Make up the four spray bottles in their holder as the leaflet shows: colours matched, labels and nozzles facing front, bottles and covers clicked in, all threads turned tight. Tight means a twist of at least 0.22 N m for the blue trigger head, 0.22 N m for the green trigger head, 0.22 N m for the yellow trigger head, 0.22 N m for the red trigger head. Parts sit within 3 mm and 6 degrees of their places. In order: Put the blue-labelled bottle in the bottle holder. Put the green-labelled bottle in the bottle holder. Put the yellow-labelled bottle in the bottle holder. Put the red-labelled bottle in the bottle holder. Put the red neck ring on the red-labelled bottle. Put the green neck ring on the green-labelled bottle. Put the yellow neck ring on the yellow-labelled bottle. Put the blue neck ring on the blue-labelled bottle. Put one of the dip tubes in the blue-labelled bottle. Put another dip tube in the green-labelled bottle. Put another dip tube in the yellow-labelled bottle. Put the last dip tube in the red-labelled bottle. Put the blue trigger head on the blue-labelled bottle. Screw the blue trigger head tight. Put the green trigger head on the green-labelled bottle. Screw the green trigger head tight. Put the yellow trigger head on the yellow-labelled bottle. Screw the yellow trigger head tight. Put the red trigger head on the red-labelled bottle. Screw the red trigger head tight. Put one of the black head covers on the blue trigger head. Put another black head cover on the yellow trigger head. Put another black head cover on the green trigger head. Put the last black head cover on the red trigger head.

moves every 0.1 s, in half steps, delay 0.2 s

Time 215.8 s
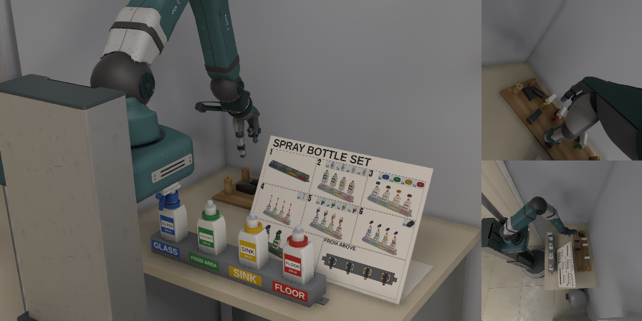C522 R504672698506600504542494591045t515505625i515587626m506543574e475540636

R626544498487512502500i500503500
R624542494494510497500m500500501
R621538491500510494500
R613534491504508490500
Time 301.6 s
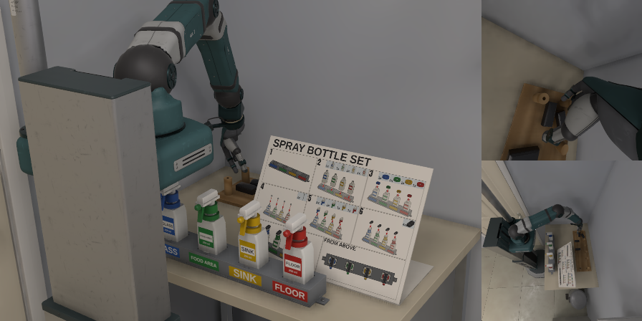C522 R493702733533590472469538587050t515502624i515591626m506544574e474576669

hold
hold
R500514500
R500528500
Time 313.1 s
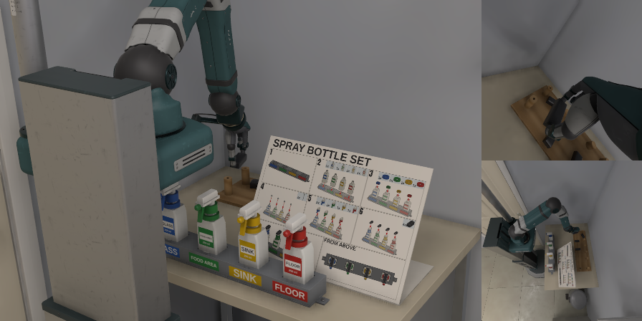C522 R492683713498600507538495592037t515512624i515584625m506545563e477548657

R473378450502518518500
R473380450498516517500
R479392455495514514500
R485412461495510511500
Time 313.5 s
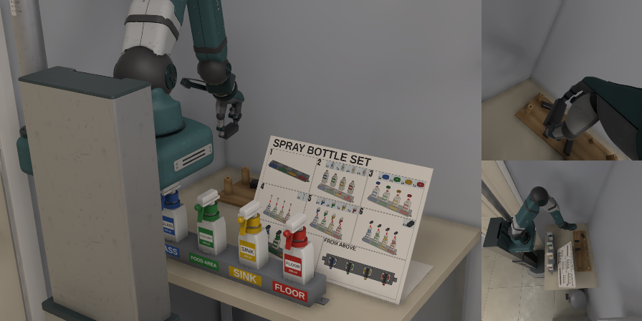C522 R487657703488598514551494586037t515512624i515584625m506545563e471525639

R489440471
R492464479
R495482490
hold
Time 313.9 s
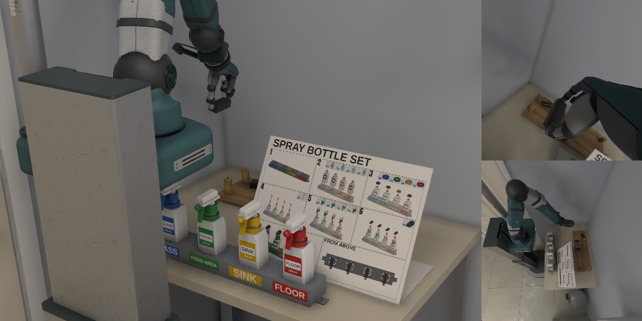C522 R483638694482598513558500582037t515512624i516584625m506545563e463513619

hold
hold
B497500500
B487500500
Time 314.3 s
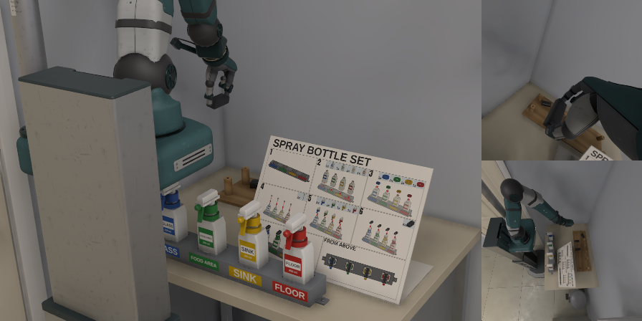C522 R482636693482598512558500582037t515512624i516584625m506545563e462511616

B472500500
B458500500
B448500500
B441500500
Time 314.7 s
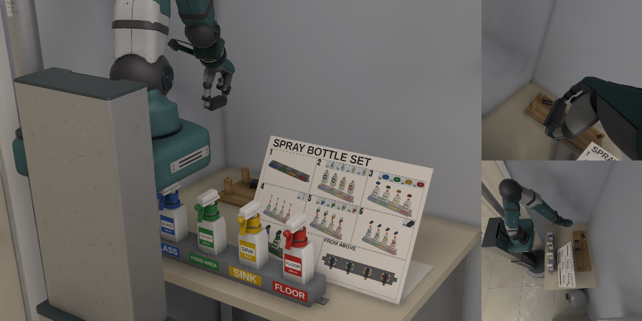C522 R480637689482598512558501582037t515512624i516584625m506545563e459511611

B438500500
B439500500
B444500500
B452500500
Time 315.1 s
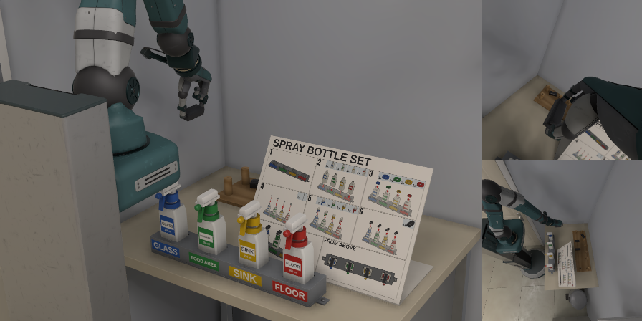C522 R465636669482598512558501582037t515512624i516584625m506545563e445511592

B464500500
B479500500
hold
hold
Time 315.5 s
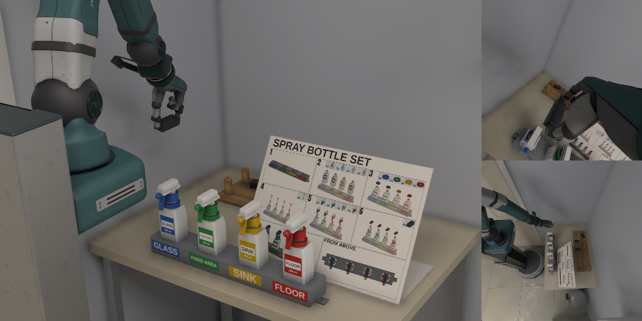C522 R453636652482598513558500582037t515512624i516584625m506545563e434511575

hold
hold
hold
hold
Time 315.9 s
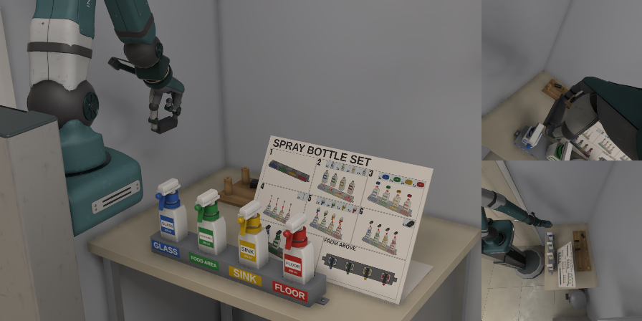C522 R452636651482598512558501582037t515512624i516584625m506545563e432511574

hold
R500502500
R499510499e500512500
R500526500t502519498e500526500
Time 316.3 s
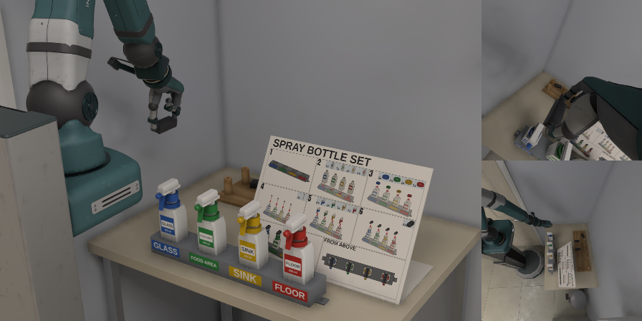C522 R452636651482598512558501582037t515512624i516584625m506545563e432511574

R501540501e500540500
R501550501e503546506
R500552500e503548508
R500550500e502546507
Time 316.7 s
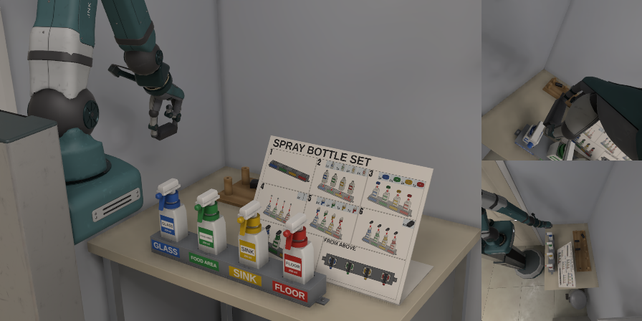C522 R452641651482598512558501582037t516512624i516584625m506545563e433516574

R501544499e500544500
R501540499e500542497
R499542499e500542500
R499542499e500542500
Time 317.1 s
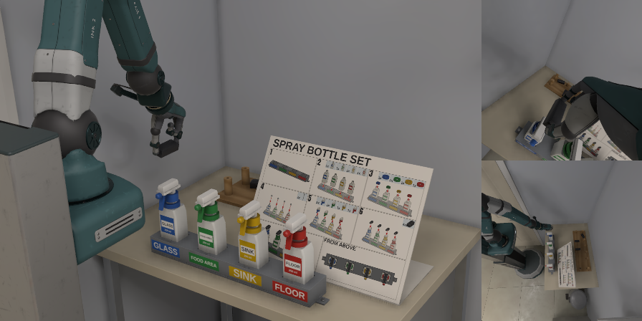C522 R452652651482598512558500582037t516513624i515584625m506545563e433526576

R500540500e500542497
R501540501e500542497
R500536500e498542493
R501526499e497534489
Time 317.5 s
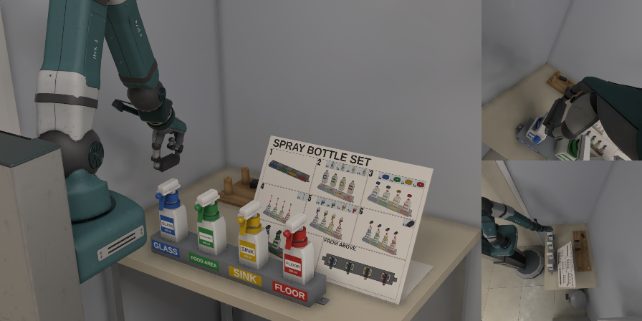C522 R452661651482598512558501582037t516513624i515584625m506545563e433535575

hold
hold
R500500500
hold
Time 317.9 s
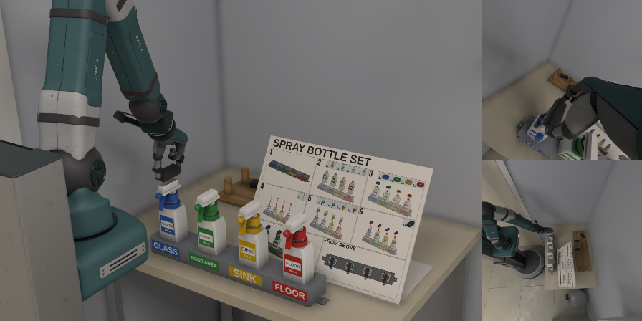C522 R452666651482598512558500582037t516513624i515584625m506545563e432542573

hold
hold
R499502499
hold
hold
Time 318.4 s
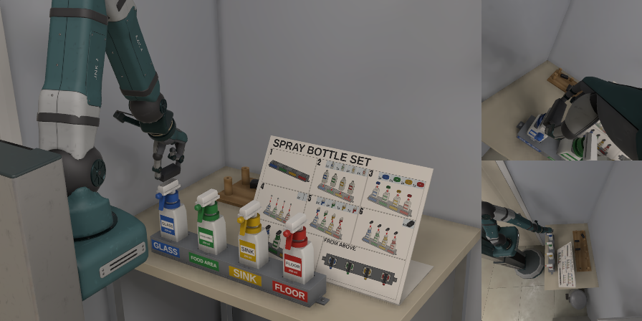C522 R452666651482598512558500582037t516513624i515584625m506545563e432541574

hold
R500508497
R499516499499500501500
R499518499
R500516500
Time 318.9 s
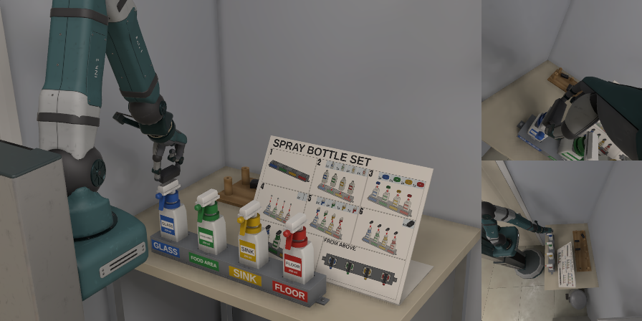C522 R452667651482598512558501582037t516513624i515584625m506545563e433542574

R499514499
R500510500
R499510501
R496512502
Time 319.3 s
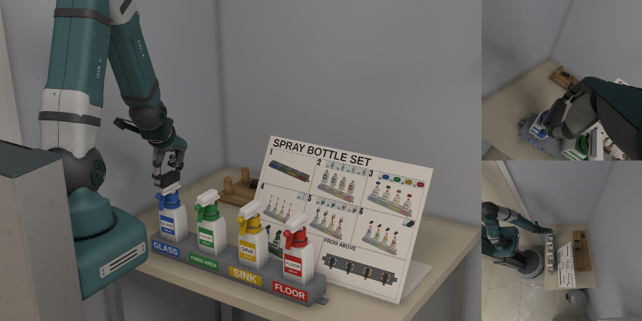C522 R452670651481598512558501582037t516513624i515584625m506545563e434543577

R496514502500498500500
R496512502
R497512500
R497514500
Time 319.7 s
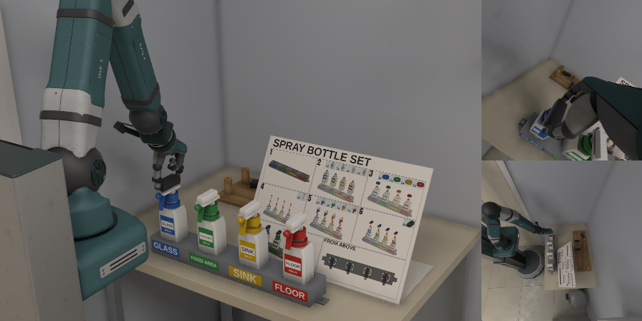C522 R451673651481598512557501582036t516513624i515584625m506545563e434544580

R497516500
R497518500
R497520500
R497520500
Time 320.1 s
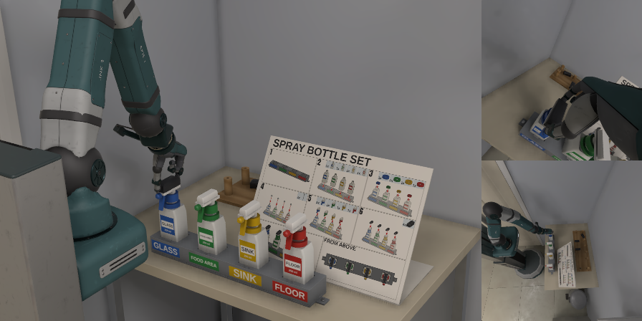C522 R451674651482598512557500582036t516513624i515584625m506545563e435545582

hold
R499516499
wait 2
R499512499t500509499i501490499
R499508499t499500500i500499500
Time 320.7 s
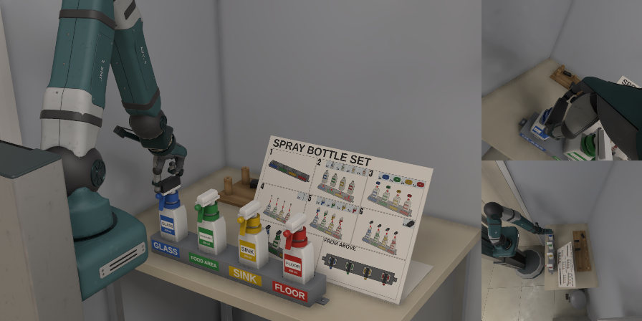C522 R451675651482597513557500582036t517513624i515584625m506545563e435545583

R499504499t500498500i500502500
R499500499t500496500i500504500
R499498499t500490500i500508500m500499503
R500494500t499491500i500508500m500500506
R500480500t499494500i500503500m500498507
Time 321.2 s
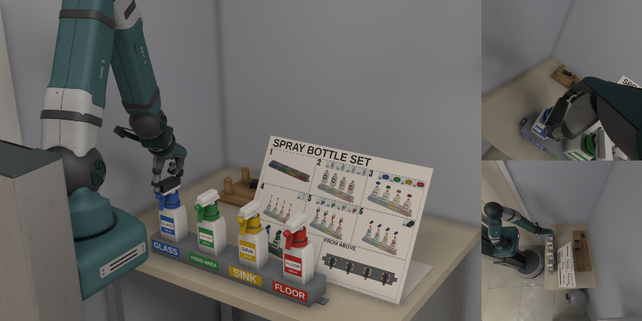C522 R451675651481598512557501582040t516510624i515587625m506545563e435545582

R502464504m500500506
R510456515494500500500m500500505
R524458536487500502500
R546472568482500502500m500500502
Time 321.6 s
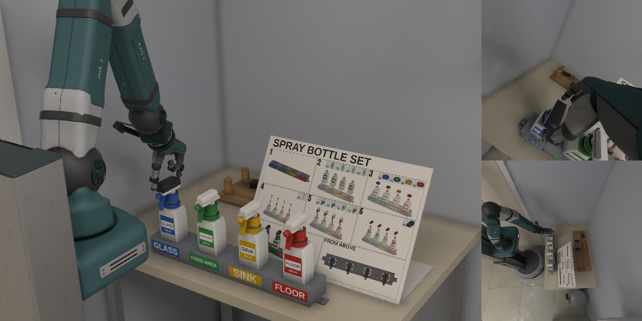C522 R451671651481598512557501582051t516502624i515592625m506543570e434543579

R566486593479500502500m500500501
R578512604479500502500m500500501
R582536602483500500500
R583556592491500497500
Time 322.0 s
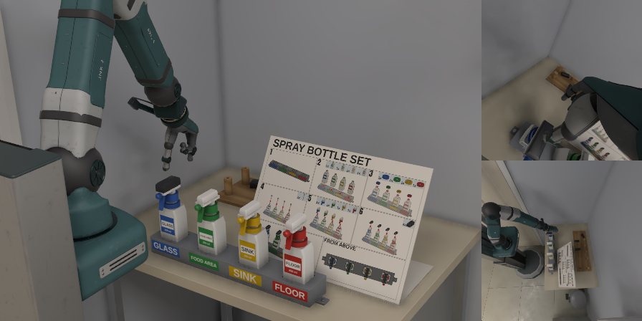C522 R460665663480598500557512581051t515502624i515592625m506544574e436545582

R580568584
R579576577505500494500
R580580573511500491500
R581576571514500488500
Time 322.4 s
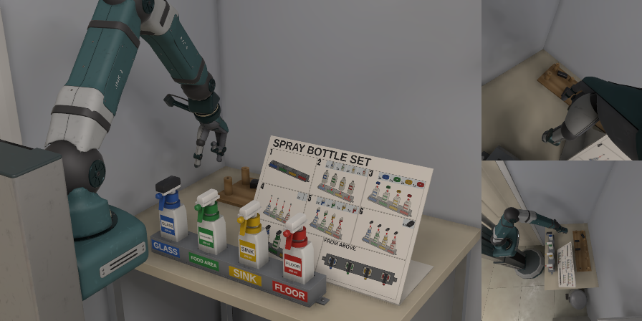C522 R477675683480597491557519580051t515502624i515592625m506544574e447561601

R580568570517500488500
R574560564517500488500
R565550559515500490500
R555542549511502491500
